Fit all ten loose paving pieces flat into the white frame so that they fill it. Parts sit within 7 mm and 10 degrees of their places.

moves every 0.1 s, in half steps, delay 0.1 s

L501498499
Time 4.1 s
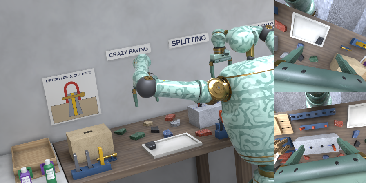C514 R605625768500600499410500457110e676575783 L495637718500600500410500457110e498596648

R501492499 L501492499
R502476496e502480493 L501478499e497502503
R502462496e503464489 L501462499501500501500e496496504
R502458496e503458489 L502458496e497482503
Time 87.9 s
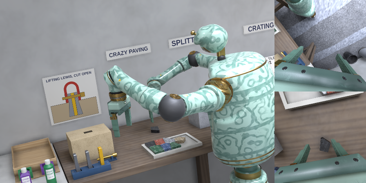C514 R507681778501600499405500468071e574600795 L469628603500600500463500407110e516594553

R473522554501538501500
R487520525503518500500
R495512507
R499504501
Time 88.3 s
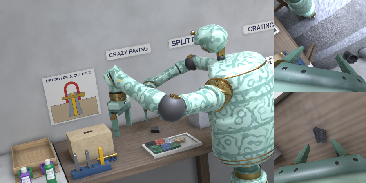C514 R502686789501600499400501493071e569604793 L469628603500600500463500407110e516594553

hold
hold
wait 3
R499516496
R498534491499498501500
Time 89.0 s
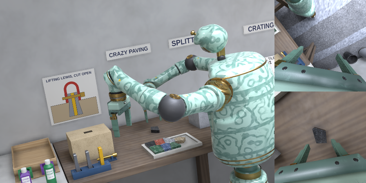C514 R501686789500600500400500493071e569605793 L469628603500600500463500407110e516594553

R497542494
R499540499500500500487
R500532500
R501522499
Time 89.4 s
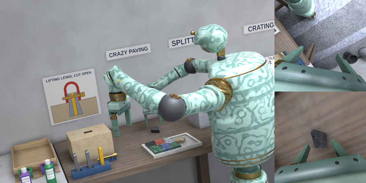C514 R501694788500600499400500492069e567610791 L469628603500600500463500407110e516594553

R501510499
hold
hold
hold
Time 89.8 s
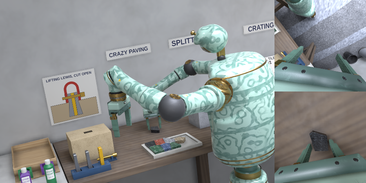C514 R501697787500600499400500492058e567611791 L469628603500600500463500407110e516594553

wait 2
R500498500500500500460
R500498500500500500460
R500500500500500500460
R500500500500500500490
R501500499500500500490
R501500499500500500490
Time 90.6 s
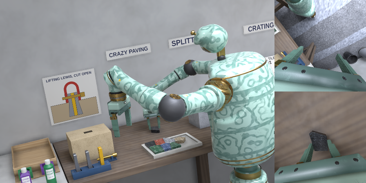C514 R501697788500600499400500492047e567611791 L469628603500600500463500407110e516594553

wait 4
R500490500
R501482499
R502476496501504501500
R505472490501510501500
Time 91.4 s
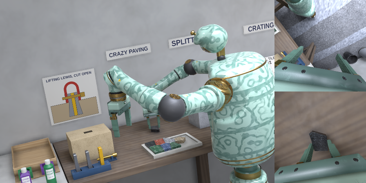C514 R501696787500600499400500492047e567610791 L469628603500600500463500407110e516594553

R513466472500528500500
R524464452500548500500
R530466435500566500500
R536472424500576500500
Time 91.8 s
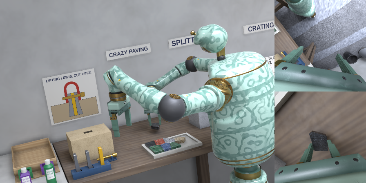C514 R504689781500600500401500513047e570606793 L469628603500600500463500407110e516594553

R537478418500580500500
R535480420497582500500
R535480420497582500500e500494500
R538484420500582500500
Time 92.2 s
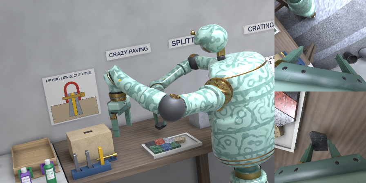C514 R512684764500600500426500567047e573604795 L469628603500600500463500407110e516594553

R538488420500584500500
R538492417499584501500
R537494418499582501500
R538498420499582499500
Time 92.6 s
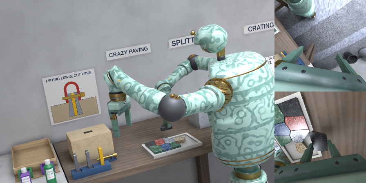C514 R520681747500600500479500598047e572605794 L469628603500600500463500407110e516594553

R537502421499582499500
R535504420500582500500
R537504418499582501500
R537508421499580501500
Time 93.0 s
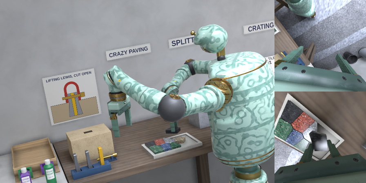C514 R529682729500600500541500591047e565612790 L469628603500600500463500407110e516594553

R532514431500570500500
R525520445500558500500
R517522465499536499500
R509518483499518499500
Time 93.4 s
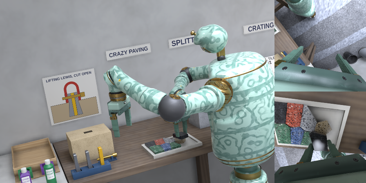C514 R536685714500600500581500558047e558621783 L469628603500600500463500407110e516594553

R503510494
R501502499
hold
hold
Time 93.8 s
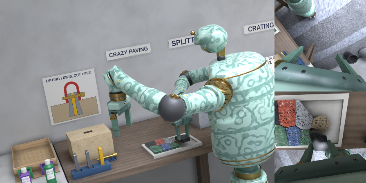C514 R537688712501600500586499552047e557624781 L469628603500600500463500407110e516594553

R501498501501500501500
hold
hold
hold
R499502501
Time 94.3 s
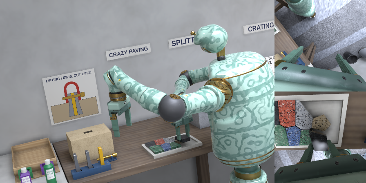C514 R537688712500600500586500552047e557624781 L469628603500600500463500407110e516594553

R497504503499500501500
R499506501
R500508500
R500508500
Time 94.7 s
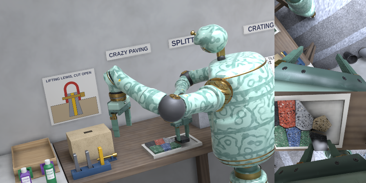C514 R537689712500600499586501552047e558625782 L469628603500600500463500407110e516594553

R501508501
R500508503
R497508503
R496506501
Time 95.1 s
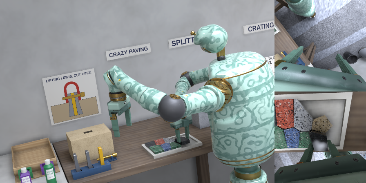C514 R536691713500600499586500552047e558626782 L469628603500600500463500407110e516594553

R499506501
R499506501
R499506501
R499504499500502500500
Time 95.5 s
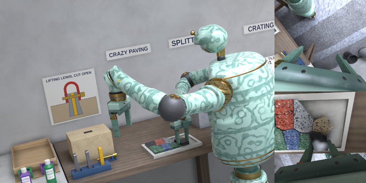C514 R536693713500600499586501552047e559627782 L469628603500600500463500407110e516594553

hold
hold
R501498501501500501510
R501498501500500500507
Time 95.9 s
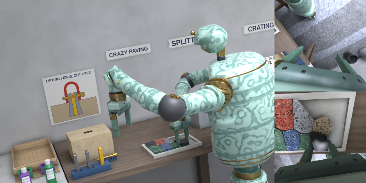C514 R535693713500600499586501551047e559628781 L469628603500600500463500407110e516594553

hold
R501500499
hold
hold
hold
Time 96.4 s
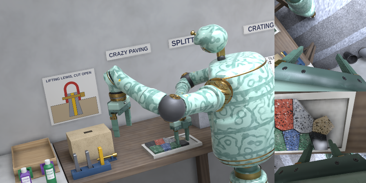C514 R535693713500600499586500551054e559628781 L469628603500600500463500407110e516594553

hold
R500486500
R501474501
R501474510501502499500
R499478525501506499522
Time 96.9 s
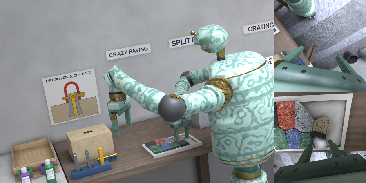C514 R536690713500600499586500551054e559626782 L469628603500600500463500407110e516594553

R497476556500512500500
R497474586500518500500
R497476605500522500500e579464558
R495478617500526500500
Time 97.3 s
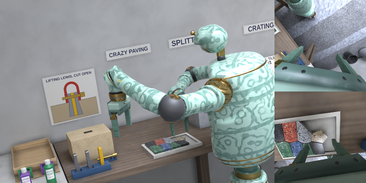C514 R534685728500600500591500541076e567621790 L469628603500600500463500407110e516594553

R495480620500526500500
R497482622500526500500
R495484623501526499500
R495488623501526499500
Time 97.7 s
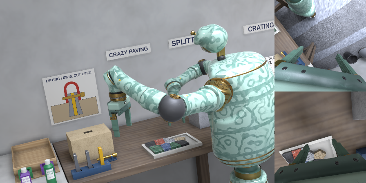C514 R533681754500600499597500522076e586615800 L469628603500600500463500407110e516594553

R495492623503526500500
R495494623501526501500
R495496623500526500500
R497500622501526499500
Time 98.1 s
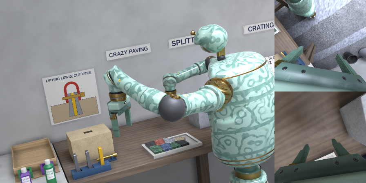C514 R531679782500600499600500502076e599612803 L469628603500600500463500407110e516594553

R495502623503526500500
R495504623503526500500
R494508621503528500500e485496498
R494512619503526500500
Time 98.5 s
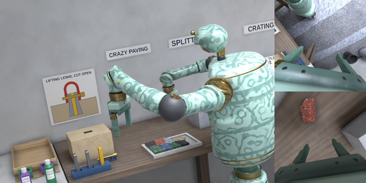C514 R529680809500600499598499482076e601612803 L469628603500600500463500407110e516594553

R495516605503522500500
R496522585500518500500
R497522554501512501500
R497520524503506500500
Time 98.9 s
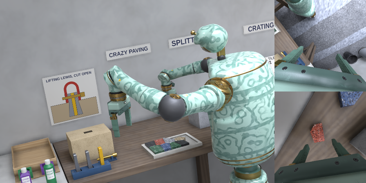C514 R528684830500600498594499467076e594613802 L469628603500600500463500407110e516594553

R497510506
hold
hold
hold
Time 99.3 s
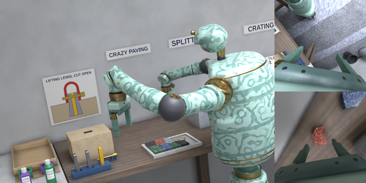C514 R528686832500600500594500465076e592615801 L469628603500600500463500407110e516594553

R500500500
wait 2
R500518500
R500536500500502500500
R500542500
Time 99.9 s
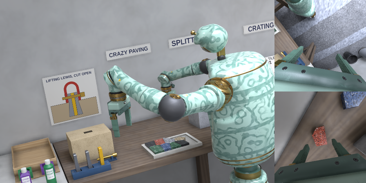C514 R528688832500600500594500465076e591616801 L469628603500600500463500407110e516594553

R500540500500500500487
R500530500
R500520500
R501510499
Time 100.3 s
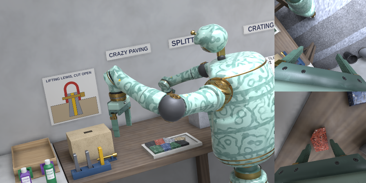C514 R528696832500600499593499465063e589620800 L469628603500600500463500407110e516594553

hold
hold
hold
hold
R500500500500500500460
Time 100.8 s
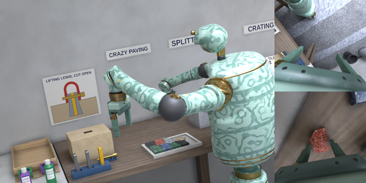C514 R528698832500600499593500465063e589620800 L469628603500600500463500407110e516594553

R500500500500500500460
R500500500500500500460
R500498500500500500490
R500498500500500500490
R500498500500500500490
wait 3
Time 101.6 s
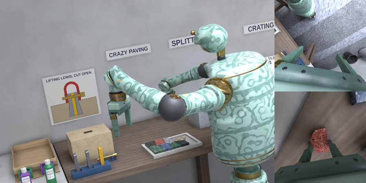C514 R527698832500600499593499465051e588620800 L469628603500600500463500407110e516594553

hold
R501490499
R501482499
R500476494
R497472484500498500500
R488464460500496500500
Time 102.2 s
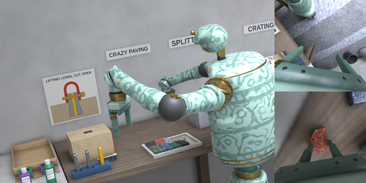C514 R527695832500600500593500465051e590619800 L469628603500600500463500407110e516594553

R478458434500494500500
R472460412500492500500
R468468399500490500500
R467476398500490500500
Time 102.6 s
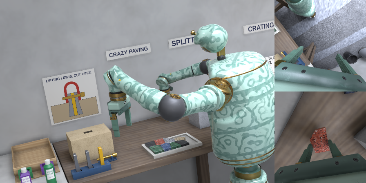C514 R523687818500600500595500469051e592615801 L469628603500600500463500407110e516594553

R470484404500490500500
R477490427497492500500
R485494454497496500500
R494496478
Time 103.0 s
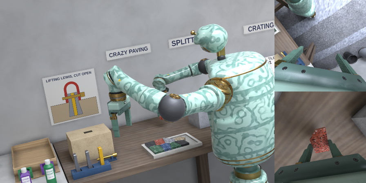C514 R517683798500600500597500476051e589614801 L469628603500600500463500407110e516594553

R499498493500498500500
hold
hold
B497499504
